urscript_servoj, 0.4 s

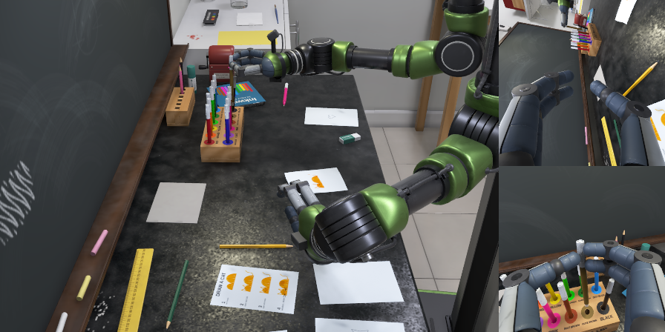R joints 21 -14 98 91 -57 -4, 573 -268 195, 100 -7 -5, -7 -100 0, 4, tips 0 -11 129, 12 10 130, -12 10 130. L joints 49 -12 106 40 -109 -100, 377 262 159, 46 -87 -15, -13 10 -99, 22, tips 0 20 146, 12 -19 147, -12 -18 146. Torso joints 659. Base. Camera 326 1044 734, 13 -83 -54, -99 -14 -2
servoj([0.3675, -0.2416, 1.7123, 1.5949, -0.9921, -0.0634]) # right
rq_move(248) # right
set_thumb([0.000, -0.011, 0.129]) # right
set_index([0.012, 0.010, 0.130]) # right
set_middle([-0.012, 0.010, 0.130]) # right
servoj([0.8483, -0.2040, 1.8462, 0.6907, -1.9059, -1.7475]) # left
rq_move(211) # left
set_thumb([0.000, 0.020, 0.146]) # left
set_index([0.012, -0.019, 0.147]) # left
set_middle([-0.012, -0.018, 0.146]) # left
set_torso([0.659])
set_base([0.000, 0.000, 0.0000])

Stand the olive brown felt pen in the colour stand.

servoj([0.2822, -0.2454, 1.6484, 1.6790, -0.8130, -0.1615]) # right
rq_move(255) # right
set_thumb([0.000, -0.009, 0.129]) # right
set_index([0.012, 0.007, 0.129]) # right
set_middle([-0.012, 0.008, 0.129]) # right
set_thumb([0.000, 0.019, 0.146]) # left
set_middle([-0.012, -0.019, 0.146]) # left
set_base([0.000, 0.000, 0.0001])
